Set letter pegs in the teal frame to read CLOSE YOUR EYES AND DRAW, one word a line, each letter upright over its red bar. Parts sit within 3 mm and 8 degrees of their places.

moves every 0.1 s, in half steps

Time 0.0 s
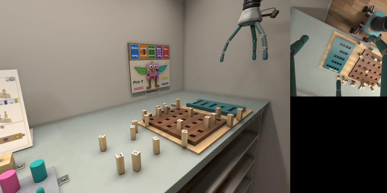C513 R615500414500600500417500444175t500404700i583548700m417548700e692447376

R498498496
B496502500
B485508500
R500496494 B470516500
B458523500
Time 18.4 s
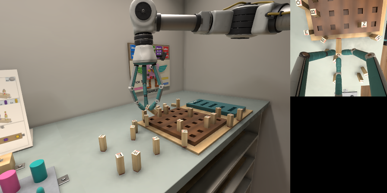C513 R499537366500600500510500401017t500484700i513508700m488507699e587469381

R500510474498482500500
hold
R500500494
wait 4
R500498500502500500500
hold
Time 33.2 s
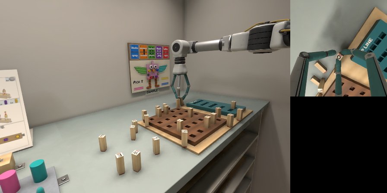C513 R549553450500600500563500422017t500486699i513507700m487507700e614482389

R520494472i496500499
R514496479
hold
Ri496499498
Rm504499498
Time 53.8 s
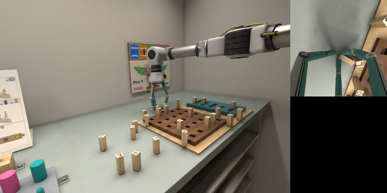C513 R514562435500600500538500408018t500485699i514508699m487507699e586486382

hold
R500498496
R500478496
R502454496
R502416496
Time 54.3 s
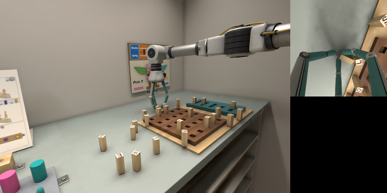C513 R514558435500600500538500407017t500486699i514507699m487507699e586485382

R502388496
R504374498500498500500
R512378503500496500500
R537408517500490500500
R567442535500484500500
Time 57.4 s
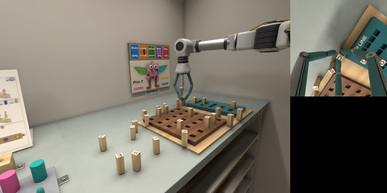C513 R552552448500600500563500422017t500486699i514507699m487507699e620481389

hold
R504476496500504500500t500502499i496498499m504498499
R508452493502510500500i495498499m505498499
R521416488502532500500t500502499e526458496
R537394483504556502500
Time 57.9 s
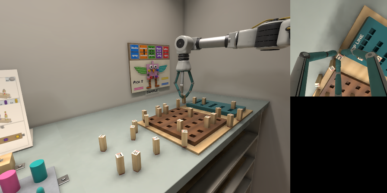C513 R553547447500600500558500419014t500487698i513506699m488506699e621479389

R555404478504578502500
R564430475504594502500
R570462473504602500500
R570482473504606500500
R570492471504606500500
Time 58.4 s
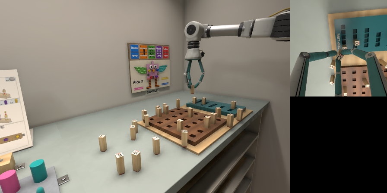C513 R564534444500600504507504400014t500488698i513506699m488506699e636472387

R570498471504606500500
R568506473504606500500
R566512475504602498500
R555514478502586498500
R541512483502566498500
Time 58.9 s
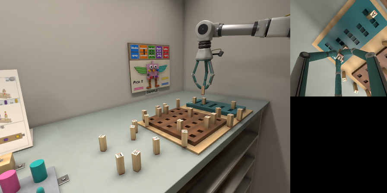C513 R579535439504600506435507425014t500488698i513506699m488506699e649473384

R523506488500540498500
hold
hold
hold
hold
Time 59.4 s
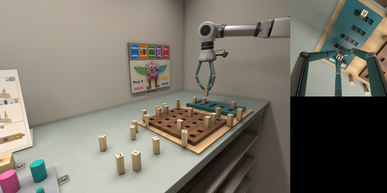C513 R582537438506600505423507437014t500488698i513506699m488506699e651474384

R498512496502498500500
R498528496
R498542496
R500544496
R500538496
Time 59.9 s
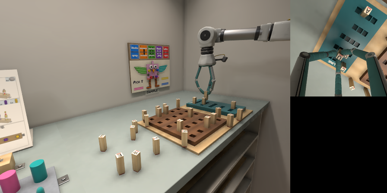C513 R582543438506600505423508437014t500488698i513506699m488506699e652476384

R500532496e502506500
R500524496e502508500
R500520496e502508500
R500522498e502512500
R500524498
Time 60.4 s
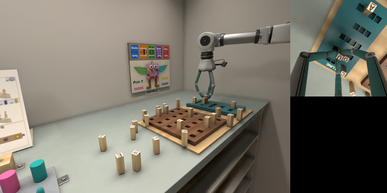C513 R582548437506600505423508437014t500488698i513506699m488506699e652478384

hold
R500508496
hold
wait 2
R500498498i496499499
Rt500497501i499501500m501501500
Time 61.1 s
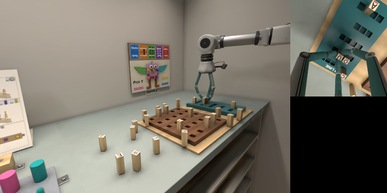C513 R582551437506600505423508437014t500488698i513506699m488506699e653479384

Rt500494501i502503500m497503500
Rt500493501i503503500m496504500
Ri503503501m496503500
R498498496
Ri501501500
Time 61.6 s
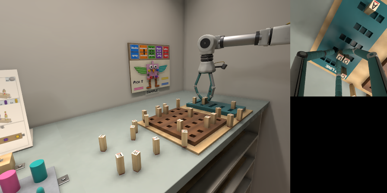C513 R582551438506600505423508437026t500480699i517510700m483510699e652479384

hold
hold
R500476498
R498456496
R488442495502498502500
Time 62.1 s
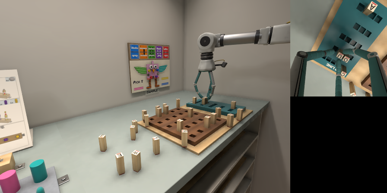C513 R582547438506600505423508437026t500480699i517510699m483510699e652478384

R471446492500494502500
R435464485498484502500
R396480480496476502500
R362492472496468502500
R345496469496466502500
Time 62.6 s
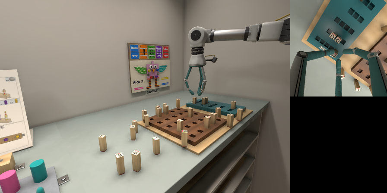C513 R568542435504600504431506428026t500480699i517510699m483510699e642475387

R339498468496464502500
R339500468496464504500
R339506468496464504500
R345512469496464504500
R370514474496470502500
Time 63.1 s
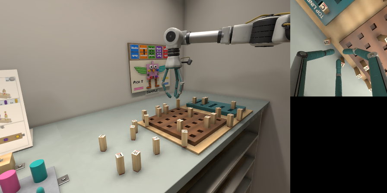C513 R535543430501600502451502413026t500480699i517510699m483510699e615476388

R402512479496478502500
R445506486498488502500
R475500492500494502500
R494498496
hold
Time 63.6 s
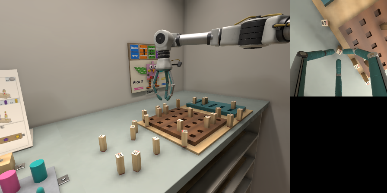C513 R523545427500600500460500408026t500480699i517510699m483510699e603477387

hold
hold
R500528496
R500556496
R500566496
R500552498t500502500i498499500m502499500e498522500
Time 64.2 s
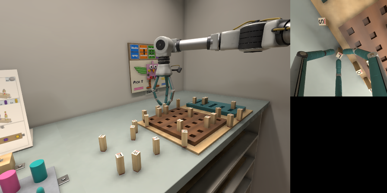C513 R523553427500600500460500408026t500480699i517510699m483510699e603481387

Rt500504500i496498500m504498500
Rt500504500
Rt500504500i496498500m504498500
Rt500501499i498499499m502499499
Rt500502499i496497498m505497498
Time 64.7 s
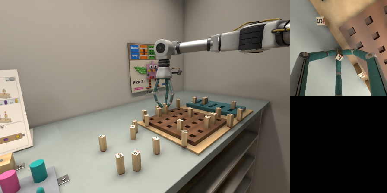C513 R523555427500600500460500408017t500486699i513508699m487508700e603481387

R500494498
R500476498t500503500i495497499m505497499
R500450498m505498499
R508416499500502500500
R522392502500506500500
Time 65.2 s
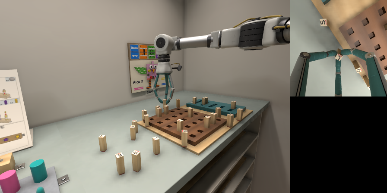C513 R523547428500600500459500409014t500487699i513506699m487506699e603479387

R553396514500516500500
R586416524500524500500
R613450534500532500500
R625474539500536500500
R629490541500538500500
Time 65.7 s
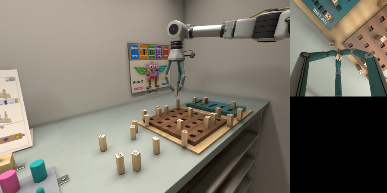C513 R542535434500600500443500418014t500487699i513506699m487506699e617472388

R631498540500538498500
R631504540500536498500
R625510539500536498500
R605514532500530500500
R578512522500522500500
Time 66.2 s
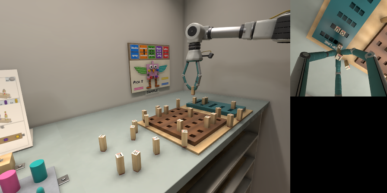C513 R567536442500600500425500434014t500487699i513506699m487506699e636474387

R545508513500514500500i495499498m505499498
R520502505500506498500
hold
hold
Rm505499499
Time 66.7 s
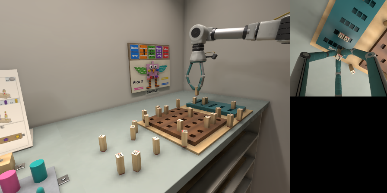C513 R571537443500600500422500437014t500487699i513506699m487506699e640475387

hold
R498504494502498500500
R496518494504496498500
R497534492
R498542494
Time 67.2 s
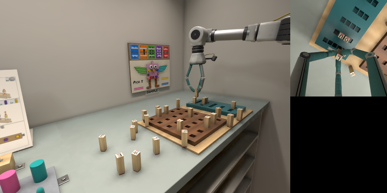C513 R570541443501600501423502436014t500487699i513506699m487506699e640475387

R500544496
R500536496
R500528496
R500522496
R500522498
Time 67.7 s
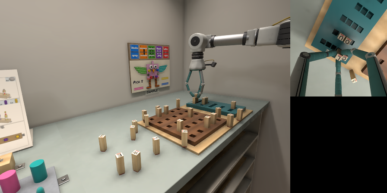C513 R570548443502600501423502436014t500487699i513506699m487506699e640479387

R500524498
R500520498
R500512496i495499499
R500504496
hold
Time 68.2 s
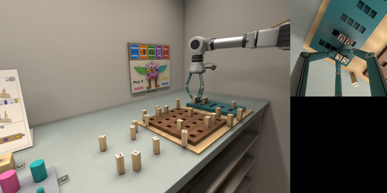C513 R570552443501600501423502436015t500487699i513507699m487506699e641480387

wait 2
Ri497499499m503499499
R500498498t500499500i500500501m500500501
Ri501501500m499501500
Rt500498500i501501500m499501500
R500498496t500497500i502501499m498501499
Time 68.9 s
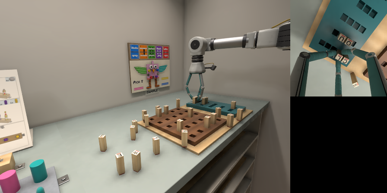C513 R570552443501600501423502436017t500486699i514507699m486507699e641480387

Rt500497500i503501500m497502500
Rt500497500i502501500
Rt500497500i501501500
R500490496i500501500
R500470496m500501500
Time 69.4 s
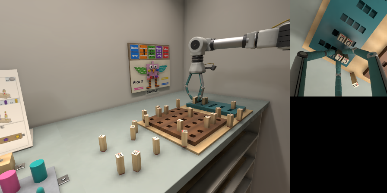C513 R570552443501600501423502436024t500481699i516509699m483509699e641480387

R496450494e492476501
R487440491
R468446480t500499500m501500500
R437464463t500503500i495498499m505497499
R406480445t500499500i500501500m501500500
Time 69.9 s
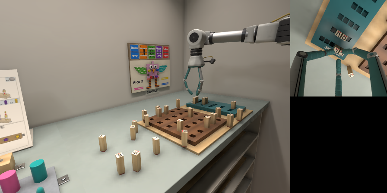C513 R568543441501600502423502436025t500481699i516509699m484509699e638476387

R383492433500502500500t500503500i495498499m505497499
R372496427t500500501i502501501m498501501
R370498425498502502500
R370498425
R370498425498502502500
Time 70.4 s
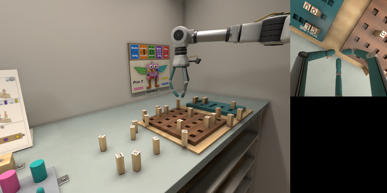C513 R544542429501600501423502437022t500482700i515509699m485508700e622475388

R370502425
R370508425
R381512431500502502500
R404514443
R433510459
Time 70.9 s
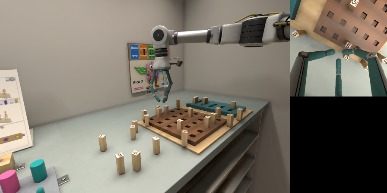C513 R517544414501600500422501438022t500482700i515509700m485509700e601476386

R464506477
hold
hold
hold
R500512496
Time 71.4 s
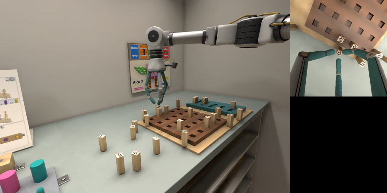C513 R512545411500600500422500438022t500482700i515509700m485509700e598477385

R500526496
R500536496
R500532498t500503500i498498500m503498500
R500520496t500503499i497498499m503498499
Rt500505498i494497498m506496498
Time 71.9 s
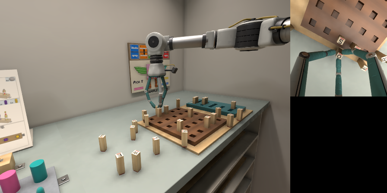C513 R512551411500600500422500438018t500485700i514508699m486507700e598480386

Rt500503500i497499500m503499500
R500498498t500503500i495498499m505498499
Rt500502500
R500494498m506498498
R500476498
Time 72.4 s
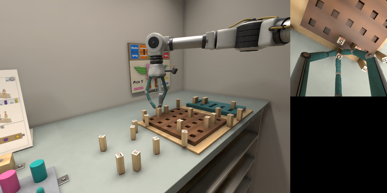C513 R512551411500600500422500438014t500488699i513507699m487506699e598480386

R506452500m505498498
R525418512
R552396526
R583406544e565454509
R606430556
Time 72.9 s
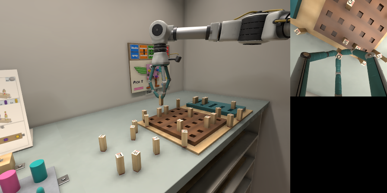C513 R518537415500600501422500438014t500488699i513507699m487506699e603473386

R623462565
R628482571
R628494571
R628498571
R628498571
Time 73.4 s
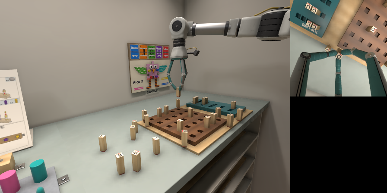C513 R544533429500600500422500438014t500488699i513507699m487506699e623471388

R627500569
R627504569500498498500
R621510565m505499499
R602514555i495498498
R577512540
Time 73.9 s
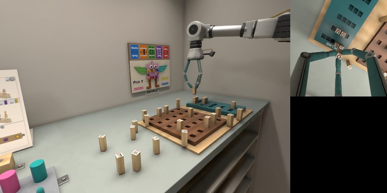C513 R567534442500600500422500437014t500488699i513507699m487506699e638473387

R544506523
R519502509
hold
hold
hold
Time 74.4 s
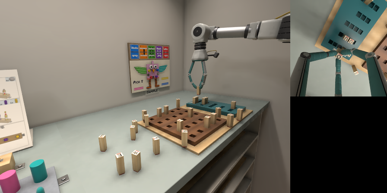C513 R575536446500600500422500437014t500488699i513506699m487506699e640474387

R500512496502498502500
R500528494502494504500
R502542496i495499498
R500544496500496504500
R500538496i495499499
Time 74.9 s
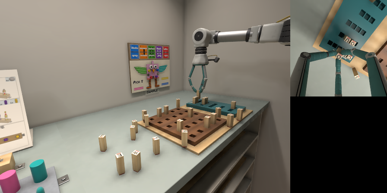C513 R575542446499600501424499435014t500488699i513507699m487506699e643477387

R498532496
R500524496
R500520496
R500522496
R500522498
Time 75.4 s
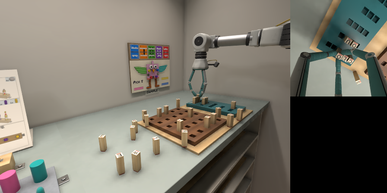C513 R574548446498600501424499435014t500488699i513507699m487506699e643479387

R500518496
hold
hold
hold
R500498498i496499499m504499499
